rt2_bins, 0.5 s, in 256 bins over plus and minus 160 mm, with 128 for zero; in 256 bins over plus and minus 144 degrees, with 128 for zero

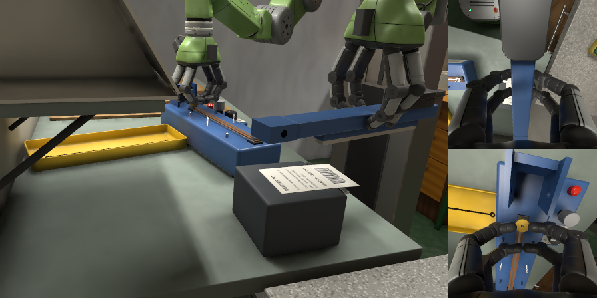R 521 -19 77, -1 3 -100, -98 -18 0, 16, tips 19 -15 130, 18 17 130, -18 8 127, -18 -7 127. L 482 396 160, 0 0 -100, 1 100 0, 29, tips 18 22 146, 18 -23 146, -18 -23 146, -18 22 146. Base. Camera 926 731 292, -50 -79 -35, -85 52 5

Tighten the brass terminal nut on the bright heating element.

0 134 127 128 128 128 108 216 128 122 130 128 135 130 128 131 128 128 125 128 128 128 128 128 128 128 226 128 128 128 128 128 128 128 128 128 128 128 128 128 128 128
